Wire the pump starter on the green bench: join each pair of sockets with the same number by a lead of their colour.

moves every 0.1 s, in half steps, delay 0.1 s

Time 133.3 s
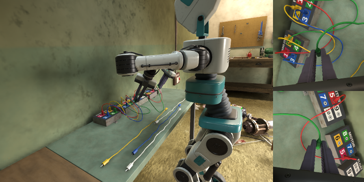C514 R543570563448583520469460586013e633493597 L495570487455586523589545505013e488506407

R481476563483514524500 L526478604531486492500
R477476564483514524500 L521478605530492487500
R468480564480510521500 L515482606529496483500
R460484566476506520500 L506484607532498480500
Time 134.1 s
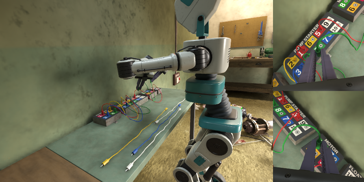C514 R525563592424565499488488599013e648499596 L497564533473577557595513527013e488514425

R444518545481500516500e460530510 L469520552525500486500
R459532530486500513500 L474534534517500490500
R477552517490500508500 L483548518512500495500
R490562506495500505500 L492560506505500497500
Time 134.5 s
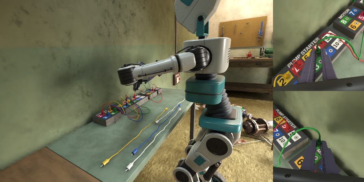C514 R515570600419558492489499599013e641507598 L492571542480571568596501528013e489522423

R499560498 L498560499502500499500
R501550498 L501550498
R501536498 L499536498
R501524498 L498524499
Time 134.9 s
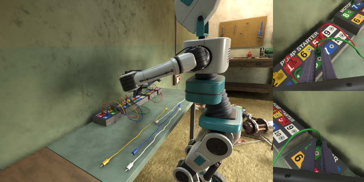C514 R515582600418557491489500599013e639513597 L492582542480570569596500528013e490529422

L500512500
R500502500
hold
hold
R500504500 L500502500
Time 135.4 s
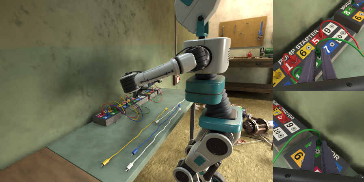C514 R515583599418557491489500599013e638514597 L492584542480570569596500528013e491529422

R500508500 L499506502
R498512501 L499510502
R498516501 L500514500
R500516500 L500516500e499500502
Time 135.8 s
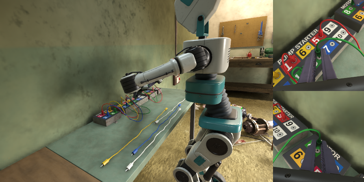C514 R515586600418557491489500599013e638516597 L492587542480570569596500528013e491531423

R502518499501500498500 L500518500498500499500
R504524501499500496500 L501524498496500499500
R506534500500500494500 L502534494494500498500
R508544500500500492500 L502544492492500498500
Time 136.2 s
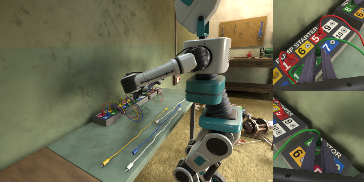C514 R515588600418557492490499599013e637517597 L491589542480570569596501528013e491531423

R510548501 L503550490491500495500
R512552501499498489500 L503554490487500494500
R512548501
R508534500496500493500 L502534492491498495500
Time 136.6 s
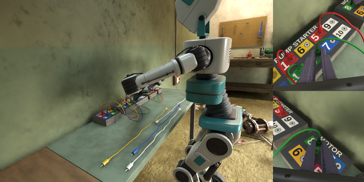C514 R515590600418557493490498599013e636518597 L491590542480570569596501527013e491532423

R506520500497500495500 L502520494493498496500
R504508499497498497500 L501508498495500497500
R502498501498498499500 L500498500498500499500
R502496499
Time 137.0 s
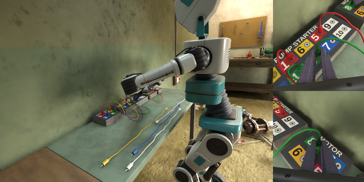C514 R515590600419557492489499599013e637518597 L491590542480570569596500528013e491532423

R502496499499500502500 L502496501
hold
hold
R502496499498500501510 L500496500500500500510
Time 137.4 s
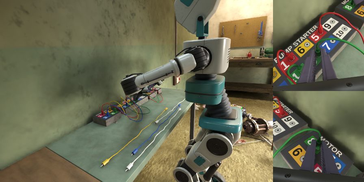C514 R515590600419557492490499599013e637518597 L491590542480570568596500528013e491532423

R502496499498500501509 L500496500500500500509
hold
hold
hold
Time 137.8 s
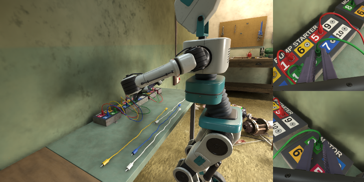C514 R515589600418557492490500599022e637518597 L492589543480570568596500528022e491532423

R500502500 L501504498
R500500500 L501502496
R508494500 L502496492
R518488501 L504486485
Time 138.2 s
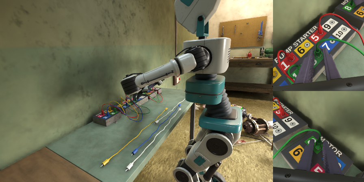C514 R516589600418557492490500599022e638517597 L492589542480570568596500528022e491532422

R531476502 L507472473
R543466503 L510460461e492472467
R551458503502498499500 L512452456498502499500
R551450503504496493500 L514448456494504500500
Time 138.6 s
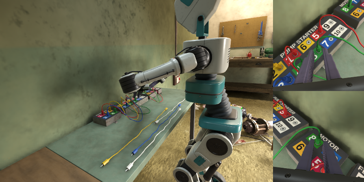C514 R526580601419558492489499599022e648513596 L494579533480571568596501527022e490526415

R541448501506494487500 L511448466485506502500
R529446500509492482500 L507450475481508503500
R523450500513490475500 L505456483474510503500
R521454499516490471500 L507462483470512504500
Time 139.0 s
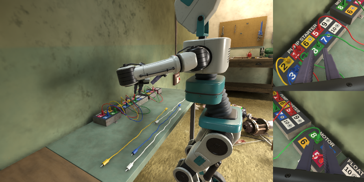C514 R532570601428569492483494598022e654507595 L496569527482579559597506521022e488516415

R530466496516488471500e489472501 L511474476469514506500
R543480493517488469500 L515486467469514506500
R556492490517490469500 L520502458470514504500
R565504489515490469500 L524514450470514504500
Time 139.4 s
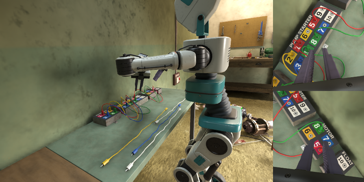C514 R542564600446584497473486595022e653502595 L499566520484590540599514508022e487508421

R570512488517488469500 L522520448469514506500
R570518488517488469500 L522524448467512506500
R570524488515488469500 L524524449468512504500
R567526489515488469500 L524524450470514504500
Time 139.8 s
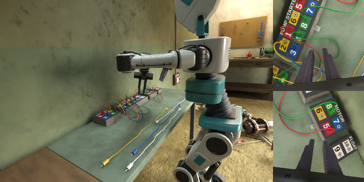C514 R557568597467594505461482590022e655501594 L505571509484597520598518494022e487505426

R567526489517490469500 L522526448469514506500e504488530
R567528489516490471500 L522524448469512506500
R567528489516488471500 L522522450469512506500
R567526489515488469500 L522522450470514504500
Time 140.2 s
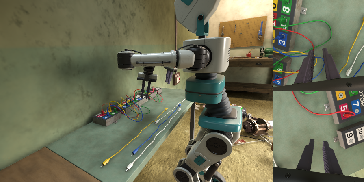C514 R575575595490598517447480583022e656502594 L510577496480598496596519478022e488503432

R567524489515488469500e485494502 L520522449470514504500
R567524489517490469500 L522522450467512506500
R567524491517490469500 L522520450467512506500
R567526491517488469500 L522520450470512504500e512490540
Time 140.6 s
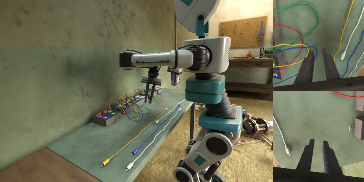C514 R588579593508596528437483576022e653501595 L515581486475594477593516466022e490504440

R565524489517488469500 L520520449470514504500e517480546
R565522490517490469500e474504505 L521518452470514504500e516482548
R567520491515490469500 L521516452470512504500e523484552
R565518490517490469500 L519516451469512506500e525486554
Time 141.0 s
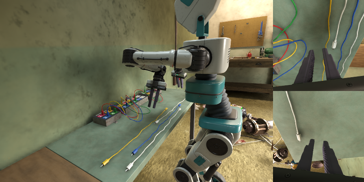C514 R604585591529585543427491567022e648503596 L520586473467584457587509452022e493500451

R563522490516490471500 L519520451470512504500e529498555
R558524491514490473500 L518520455472512505500e524508548
R550524493511492476500 L516520465478510504500
R536522495509494482500 L511520474483508502500
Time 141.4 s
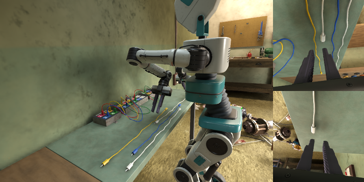C514 R615589590540575553421498562022e639506598 L523589465461574445583503444022e499502461

R522518496505496489500 L507518483489504501500
R511512497503498495500 L505514491496502501500
R506506500
hold
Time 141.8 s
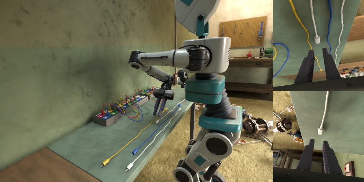C514 R619592589543570557420500560022e636508598 L524592463459571442581500442022e500505464

hold
R498500499
R498502499 L500502500
R498508499 L500508500
R500516500 L501516498498502499500
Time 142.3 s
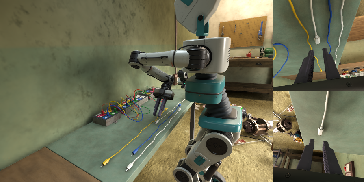C514 R619593589543570557420500560022e635509598 L524593463459571443582500442022e500506464

R499526502 L502526499
R498534501 L502534501500504500500
R498534499 L501534498
R498528499 L501528498
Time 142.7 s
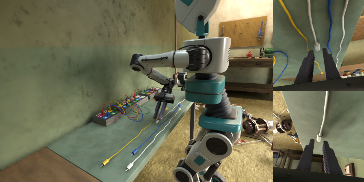C514 R618600589543570557420500560022e632512598 L525600462458570443580500440022e502510465

R500520500 L500520500
R500512500 L499512502
hold
hold
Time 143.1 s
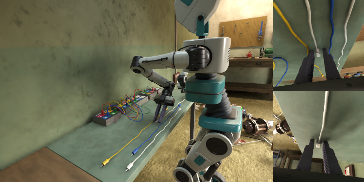C514 R618603589543570557420500560022e631513598 L525603462458570443580500440022e502512466

R500502500498500501478 L500500500500500500478
hold
hold
hold
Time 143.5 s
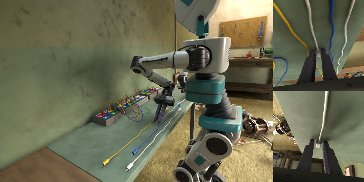C514 R618603589543571556420500560019e631513598 L525603462458570443580500440013e502512466

hold
hold
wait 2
R500494500500500500500 L500492500
R500484500 L502484501502500501500
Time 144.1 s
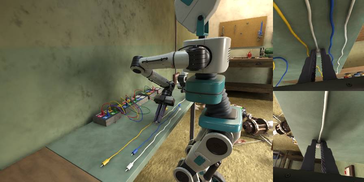C514 R618602589543571556420500560013e632513598 L525602462458570443580500440013e502512466

R498472501497500503500 L502474507506500502500
R493464504496500507500 L502466517507500504500
R488462507492500512500 L504460532514500508500
R482464512487502517500 L508460546522498510500
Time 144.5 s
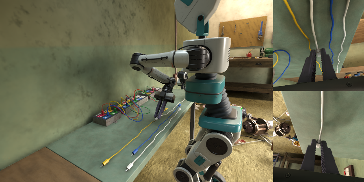C514 R616595590538575553420498560013e640508598 L525595466455573448580507440013e502506466

R475468514485502525500 L510464556528498512500
R471470517486502529500e598498473 L510468565531498515500
R470472519488504530500 L508470570533496515500e531446529
R470472521490506530500 L506470570533494515500e535444530
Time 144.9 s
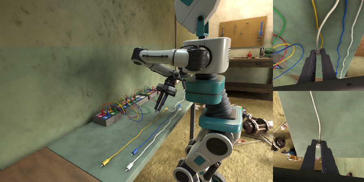C514 R610588594522587543423489563013e661506592 L527587480448578465579529447013e506497471

R465472522496508532500 L506470570533494515500e527462522
R463472523497508532500 L506472570534494513500e523474516
R464470527499510533500 L504470569532492513500e524478517
R463470529501512533500 L504470571531490515500
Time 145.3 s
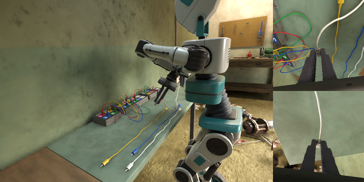C514 R602581599503592539433473569013e674508586 L528580496441579482578549461013e512490475

R461472529504514532500 L500470570533490515500
R459472530504516530500 L497472572534490513500
R456472532502516530500 L497474572533490509500
R454474533502516530500 L495474571532490504500
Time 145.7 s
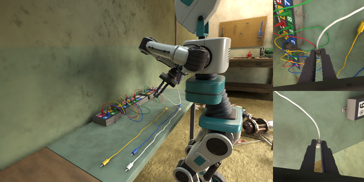C514 R593575606485590542449457575013e678510583 L528574512434575496574564482013e517487479

R453476535500518529500 L495476571533492499500
R451476536498516531500 L493480573533494492500
R447478535494514529500 L491482572533494486500
R445480535489512526500 L491484572532496482500e467514477
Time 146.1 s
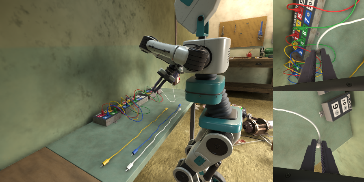C514 R582570613471586542470450581013e677509584 L526569528438578511578562503013e516485477

R443484536481508524500 L487488571530500479500e462516471
R441488536477504525500 L481490570530500479500
R439490535475502524500 L480490567530500479500
R439490533475500522500 L478492565531502477500
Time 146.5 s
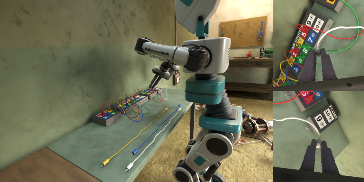C514 R569567621457586529482461590013e671507587 L522567544450582529587547517013e508489471

R439490535473500522500 L476492560531502477500
R439490535473500522500 L472490557529500477500
R439492533473500522500 L471492554529500477500
R437492533473500522500e447486521 L470494550530500479500
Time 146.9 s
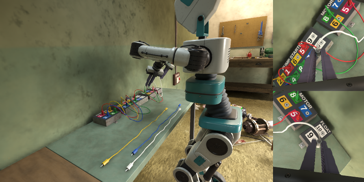C514 R553565630442581508487481597013e662504592 L515565558467580550594523525013e501494462

R440496531474500520500e443486520 L467498545530500479500
R444500531476502520500 L471502540529502479500
R456516525481502518500 L476516529524502482500
R468530518486500515500 L482532520518500486500
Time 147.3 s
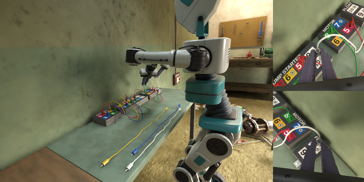C514 R542566635432574496489495599013e649503596 L510566565477573564596505528013e495503454

R483548508489500510500 L491548512512500493500
R493558502 L497560505505500497500e501540498
R498558501 L499560502502500499500e505534505
R500550500500500500500 L500550500
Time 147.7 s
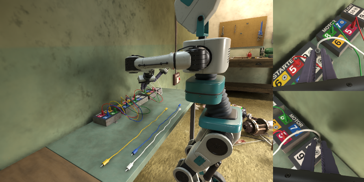C514 R540578637429570492489500599013e644508597 L508578567480570568596500528013e495513453

R500536500 L501538498
R500524500 L500524500
R502512501 L500510500
hold
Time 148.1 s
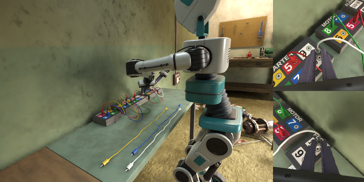C514 R540584637429570492489500599013e642510597 L508584567480570569596500528013e495517453

hold
hold
R500502500 L500502500
R500506500 L499506502
R498512499 L499510502
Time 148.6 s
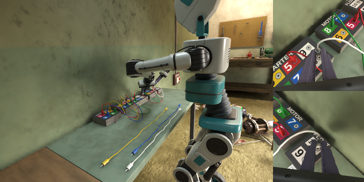C514 R540584637429570492489500599013e642511597 L508584567480570568596500528013e495517453

R498516499 L500514500
R500518500 L501516498
R502518501 L501518498
R504524501499500498500 L501524496496500499500
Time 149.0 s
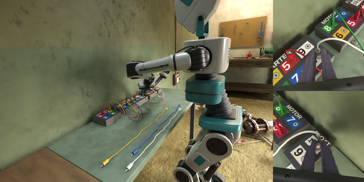C514 R540587637429570493489500599013e641512597 L508587567480570569596500528013e496519453

R506534500500500494500 L502534494492500498500
R508542500500500492500 L502540492
R511548499501500490500 L503546490491498495500e506506510
R511552499499500487500 L503544490e505498512
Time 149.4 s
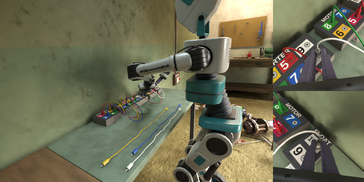C514 R540590637429570493490499599013e640514597 L508590567480570569596500528013e496521454

L503546490486500496500e505508505
R508532500498498491500 L502534492490500497500e504506507
R504518499499498496500 L502520494494500498500e501498504
R502506499499500498500 L501508498496500499500e499494502
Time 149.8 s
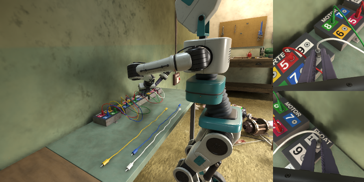C514 R540590637429570493489499599013e640514597 L508590567480570569596500528013e496520454

R501496498499500498500 L500498500498500499500e499494502
R501494498 L500496500e500498500
hold
R501494498499500502500
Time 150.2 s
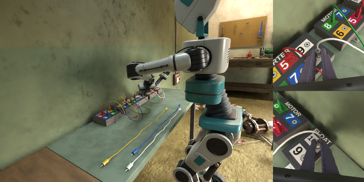C514 R540590637430571493490500599013e641513597 L508590567480570568596500528013e496520454

hold
hold
R501494498500498500510 L500496500502500501510
R501494498500498500509 L500496500502500501509
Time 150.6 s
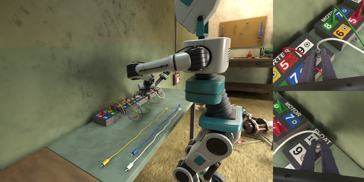C514 R540590637430571493489500599013e641513597 L508590567480570568596500528013e496520454

R501494498499500502500
hold
hold
hold
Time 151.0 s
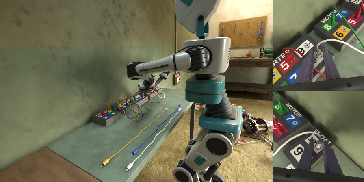C514 R540589637429570492489500599022e641513597 L508589567480570569596500528022e496520454

L501502498
R508494500 L502494492
R516484502 L505486483
R528470503 L508472471
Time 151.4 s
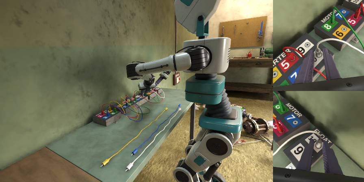C514 R542587637429570492489500599022e643512597 L509587565480570569596500528022e495519452

R539458502 L510460461498500499500
R547448502501498496500 L512446456496502501500e484456475
R547440502504496493500 L512434456493502502500e485440477
R537442493508494488500e531472492 L508434455485506502500e493462488
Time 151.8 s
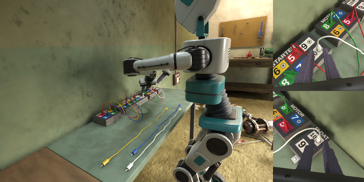C514 R551576638431572493488498599022e653508595 L511576556480571567596502527022e491510446

R527450483509490484500 L505438452479508503500
R518462463512488478500 L496456437475512501500e495412472
R516480448513488475500 L494474424472514503500
R516494434516488473500 L490490408470512504500
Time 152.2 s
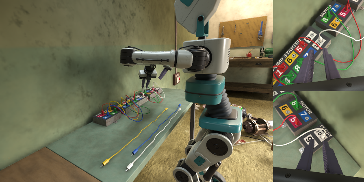C514 R556568630443582495479492598022e657504594 L511565542483582555598508518022e490496439

R516508424516486473500 L485510394467512506500
R516516419516486473500 L485520388467514506500
R517522420516486473500 L485524388468514504500e497478449
R517522420516486473500 L485526388468512504500e498482452
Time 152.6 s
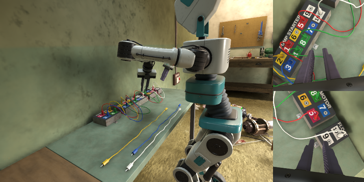C514 R561571611464593503466484593022e659502593 L508569515485593533599515504022e489491427

R517522420514486473500 L485526388467512506500
R516522419514488473500 L485526388467512506500
R516520419516488473500 L483524388467512506500
R517520420516486473500 L483524388467514506500
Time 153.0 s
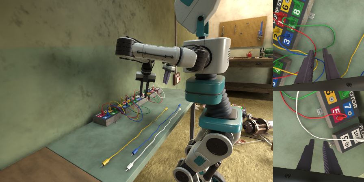C514 R564575595481598511455481587022e651500595 L505574493483597515598518492022e489490416

R519520420514486473500e430476512 L485522388468514504500e505492458
R517520420513486475500e417474509 L485522388468512504500
R517518422515488475500 L483520388467512506500
R517518422516488473500 L482520390467512506500
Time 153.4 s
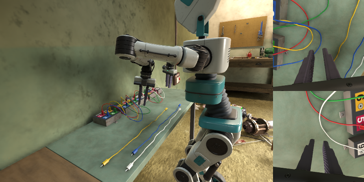C514 R568579577499597522442481579022e633495597 L502578468480598493596518477022e490489406

R517518420514486473500 L482520390469512506500
R517518420514486473500 L482518390469512506500
R517516422514488473500 L484518390467512506500
R515516421516488473500e363504447 L484518390468512504500e510528455
